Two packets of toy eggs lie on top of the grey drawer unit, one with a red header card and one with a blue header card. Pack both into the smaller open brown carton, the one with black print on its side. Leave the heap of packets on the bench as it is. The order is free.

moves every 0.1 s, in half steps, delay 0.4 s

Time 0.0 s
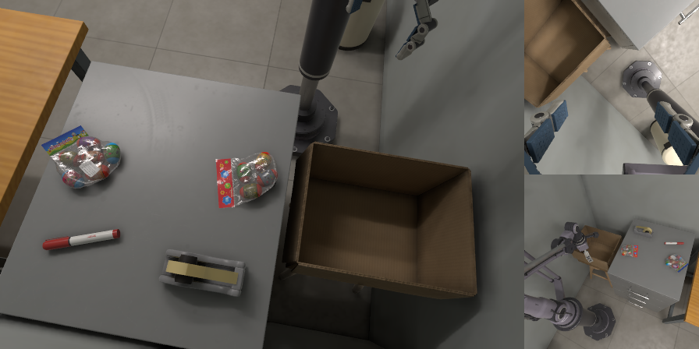C571 R544598350497600495442502582106

hold
R492502492499502504500
R481506480496502507500
R469512464492504512500
R455518452491506518500
R445522443488508521500
R441526438487508525500
R439528435486506527500
R439532435484506527500
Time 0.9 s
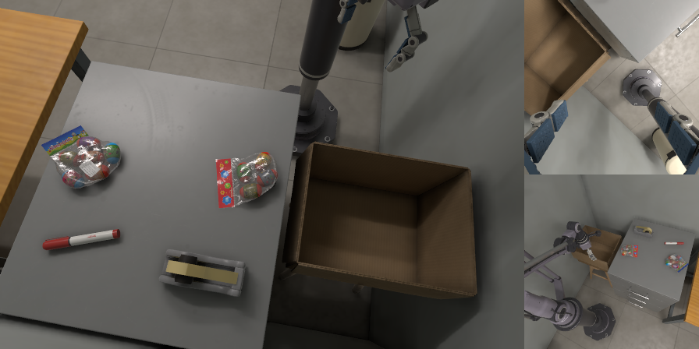C571 R538601342488599491445501583106

R440536440485506525500
R442540440485504525500
R443546444487502525500
R444552449487502525500
R452554457485502523500
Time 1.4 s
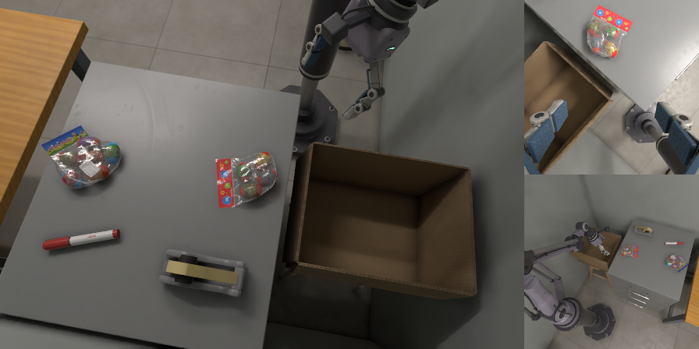C571 R521610325464591480450500587106

R462552466488502520500
R471544477491500516500
R482532489493500510500
R491518495496500505500
hold
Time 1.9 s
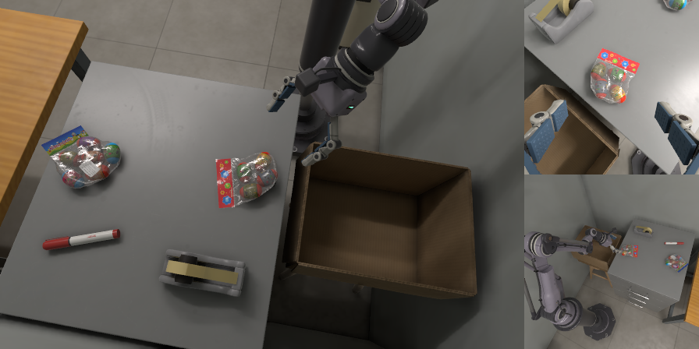C571 R507624312445578470452500588106

hold
R501504498
R491520495
R481538493
R474554489
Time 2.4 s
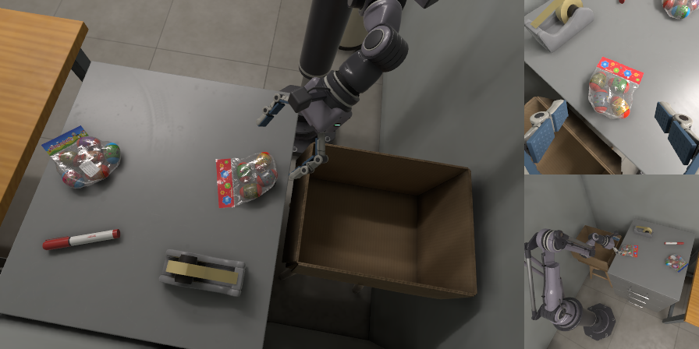C571 R504628311441574468452500588106

R471562486
R477554487
R484540491500500500460
R489526495500500500460
R495516496500500500460
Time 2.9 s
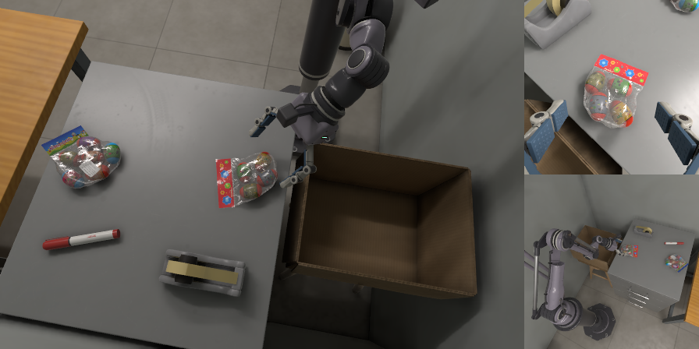C571 R499640308441574468452500588106

R498506499500500500460
R500500500500500500490
R500500500501500498490
R501500498500500500490
R498500499499498502490
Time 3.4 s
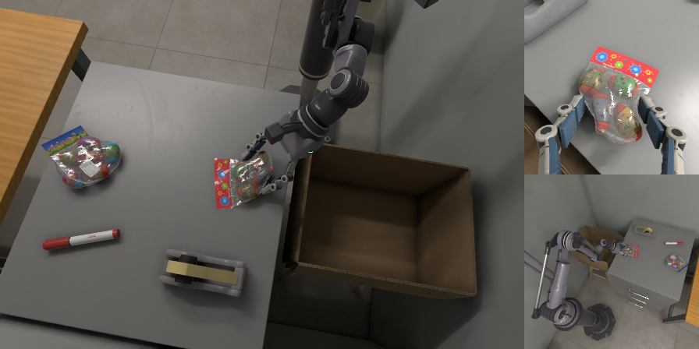C571 R496646307440573467452500588056

R500500500499498502490
R498500501499500504490
R498500499499500504490
R501502498499498502490
R500502500500500500490
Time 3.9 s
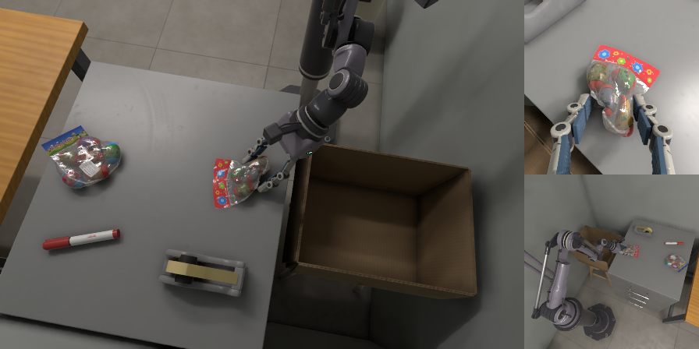C571 R496646307442575468452501588054

R500500500500500500490
R502484501
R504466499500500500495
R512444501
R522428504501500498490
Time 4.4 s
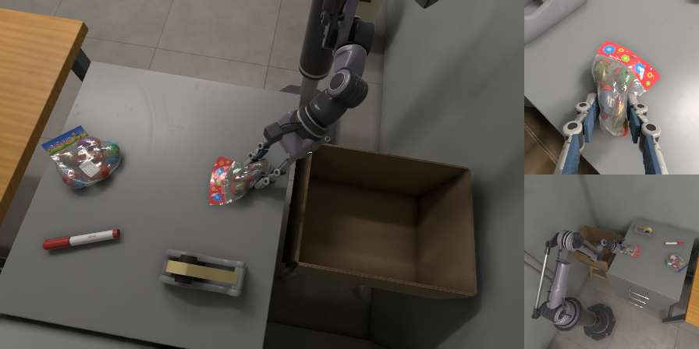C571 R496646307440574468452500588033

R526436503501500498490
R526456503501502498506
R518476501
hold
hold
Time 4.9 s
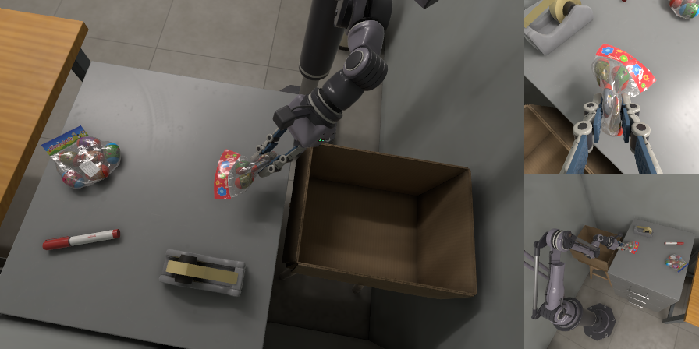C571 R499633307440573467452500588020

hold
hold
hold
hold
hold
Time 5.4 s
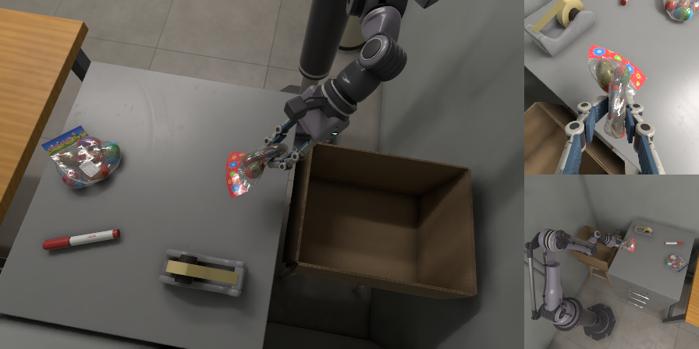C571 R502628307441574469453500588027

hold
R500500500500498500497
R507498498501498498505
R524492494502498494507
R545486488507498491510
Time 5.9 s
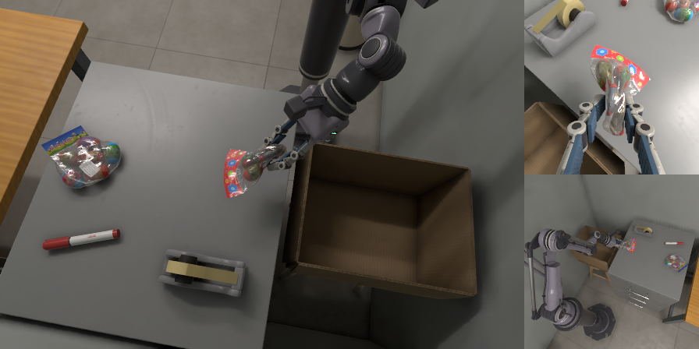C571 R502628307440574469453499588027

R568484482508494488490
R586486476511494484490
R599490474513494483500
R606494470514494481500
R606498470514492479500
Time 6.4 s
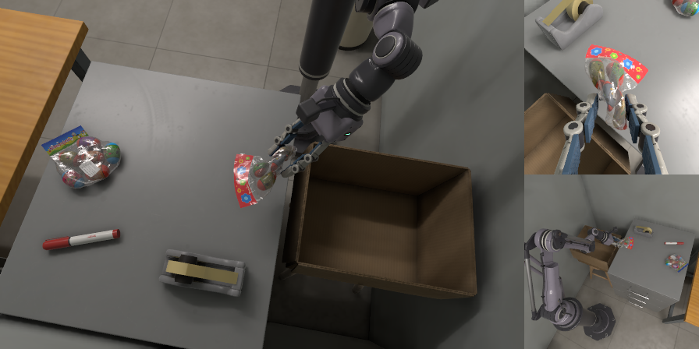C571 R509626305445577469451500587036

R606508472514490481500
R602528477512490480500
R588550481510490480500
R564576493510488480500
R543596504510486480500
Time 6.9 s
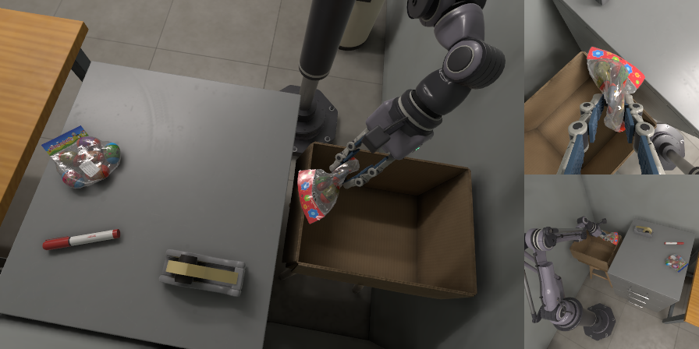C571 R540625297463590476444499583026

R523606513510486478500
R508608517510486478500
R498608520510486478500
R494608521510488478500
R489606524510488480500
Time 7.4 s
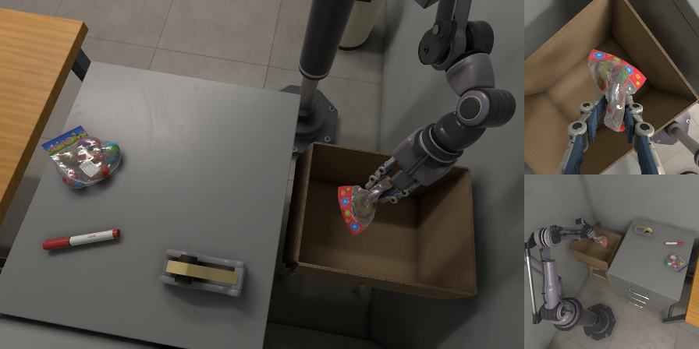C571 R557647296483597484435502576026

R485600523509490482500
R484592520506496487500
R482582520504500493500
R485564517
R489546511
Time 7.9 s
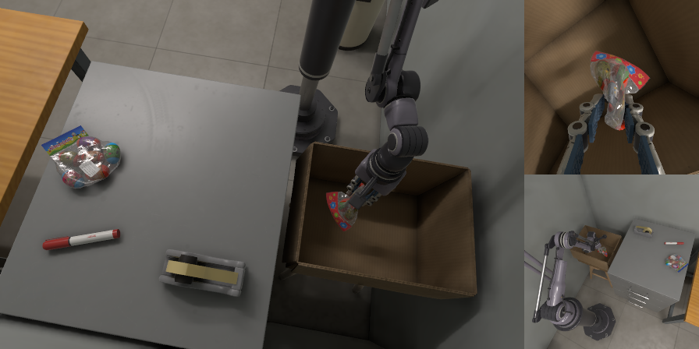C571 R555674301499599489427507568027

R493530509
R496518505501500498540
R497510503500500500540
R498504499502500501540
R500502500502500499540
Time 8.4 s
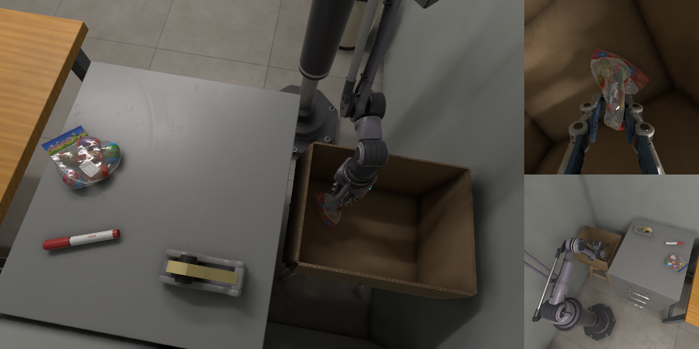C571 R551693306504600491427509568026

R500500500502500499537
hold
hold
hold
hold
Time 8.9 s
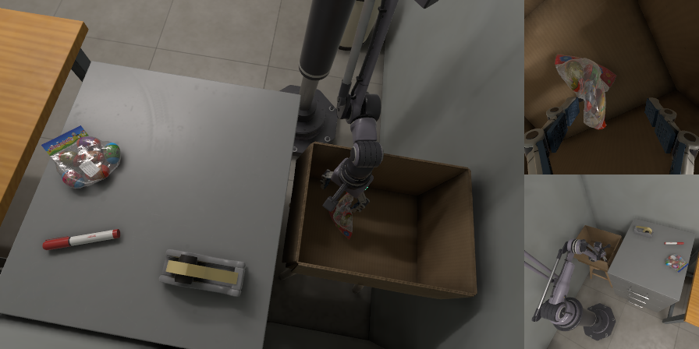C571 R551694306504600492427508568101

hold
hold
hold
hold
hold
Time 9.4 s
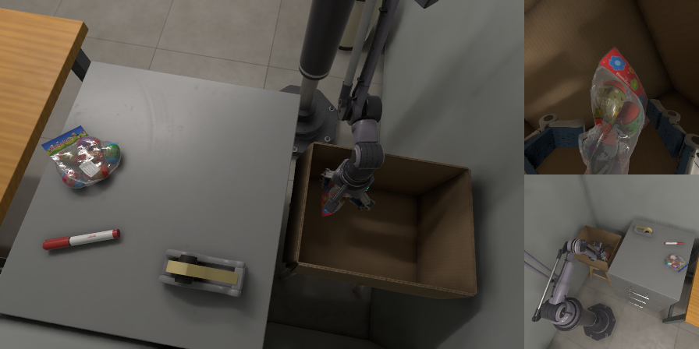C571 R551694306503600493426507567093

hold
hold
hold
hold
hold
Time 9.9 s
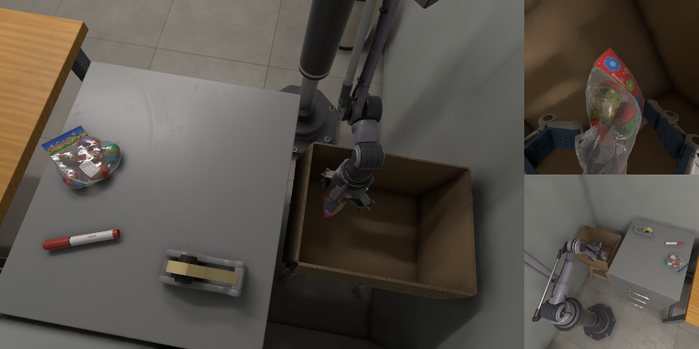C571 R551694306503600493427507568092

hold
hold
hold
hold
hold
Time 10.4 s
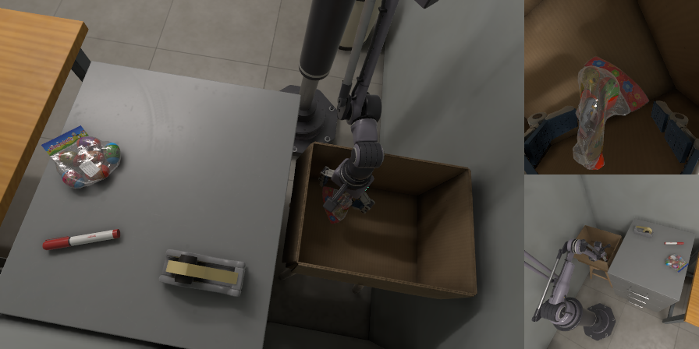C571 R551694306504600492427508567104

hold
hold
hold
hold
hold
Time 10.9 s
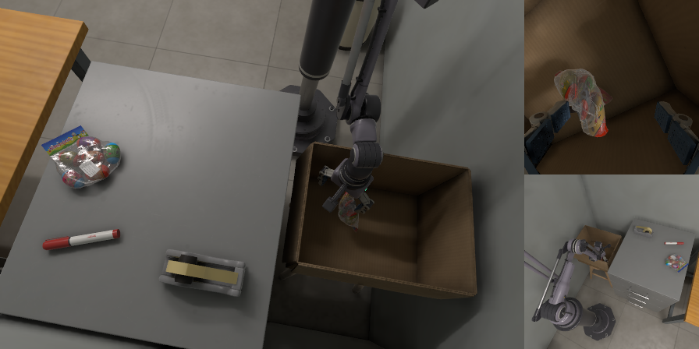C571 R551694306505600492427509568106

hold
hold
hold
hold
hold
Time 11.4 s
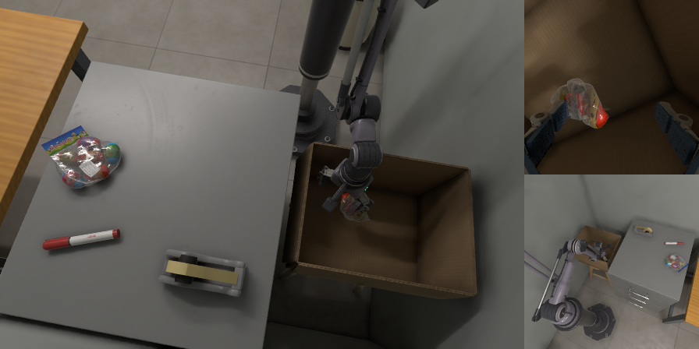C571 R551694306505600492427509568106

hold
hold
hold
hold
hold
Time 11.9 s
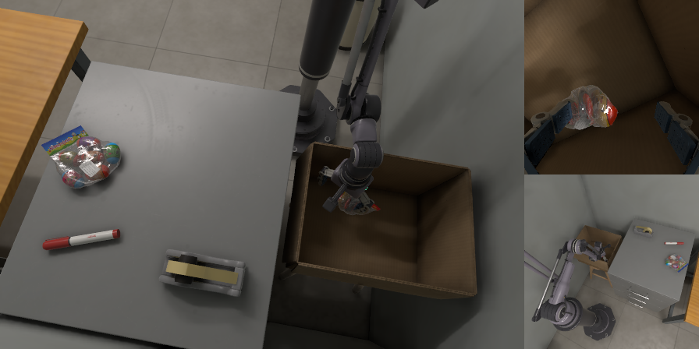C571 R551694306504600492427508568106

hold
hold
R499478502
R498454501
R495432503
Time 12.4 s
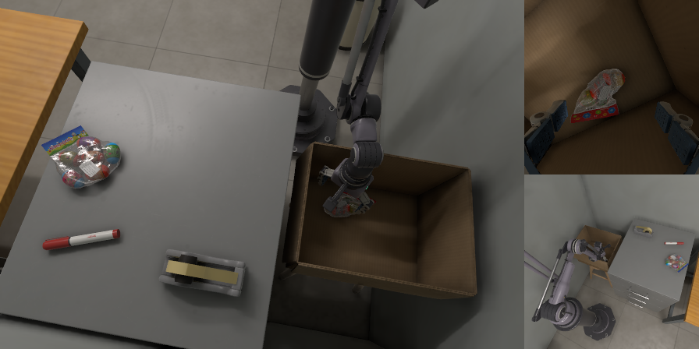C571 R551694306504600492427509567106

R493414502
R489400503
R482394505
R476394506497504503500
R470396504496506505500
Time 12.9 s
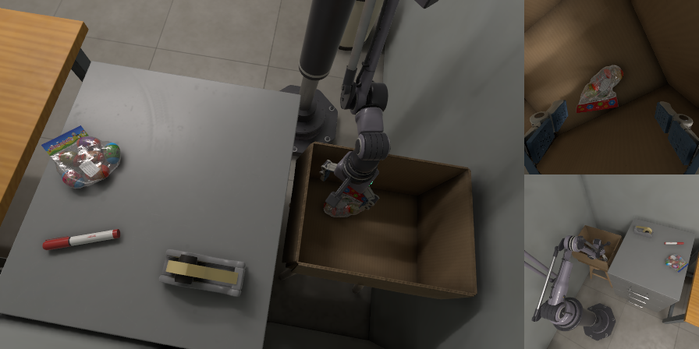C571 R550680306504600492427509567106

R459398505493510509500
R448402506490514512500
R436410505488516513500
R426418506487518515500
R415430507489518518500
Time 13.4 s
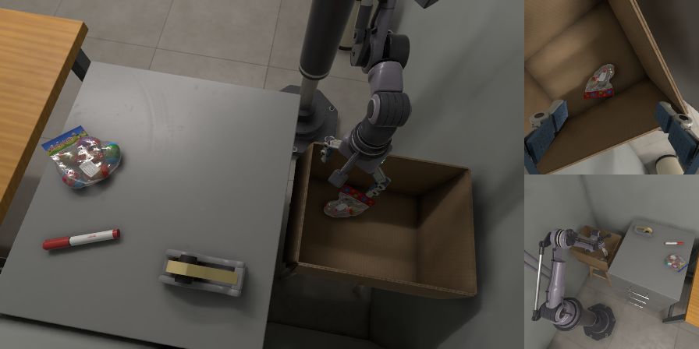C571 R542651308500599489429508570106

R405440506489516518500
R396456506489516516500
R392470507491516516500
R390482507491516518500
R386492505491514518500
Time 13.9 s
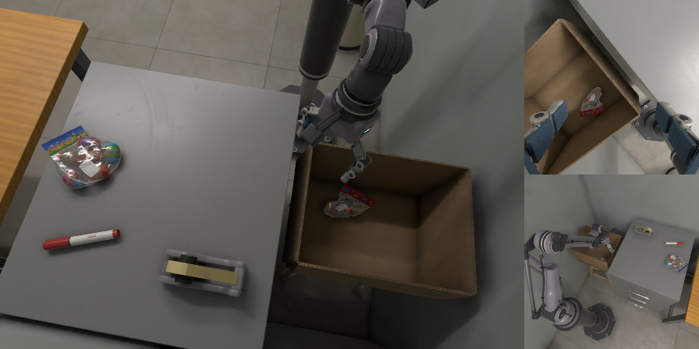C571 R521629310484597480440507580106

R388500506491514518500
R390504507493514519500
R390506507493514519500
R388506508493514519500
R388506508495514519500
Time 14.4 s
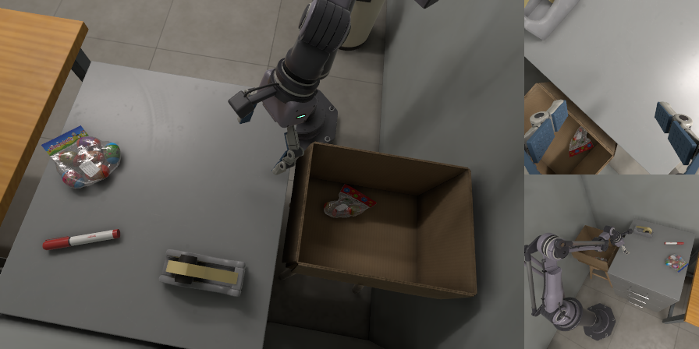C571 R490625312466591475451505587106

R388506508495512517500
R388504506495512517500
R390506507495512519500
R392506507497512520500
R390506508497512518500
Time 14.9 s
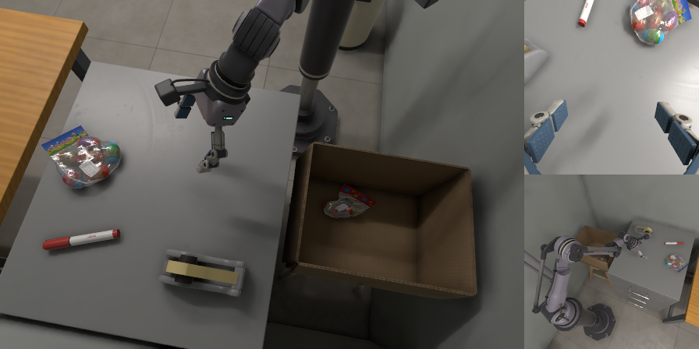C571 R459626314448582476462503592106

R405506506498510516500
R420506504498508514500
R441504502499504510500
R462504504500504506500
R483502501499502504500
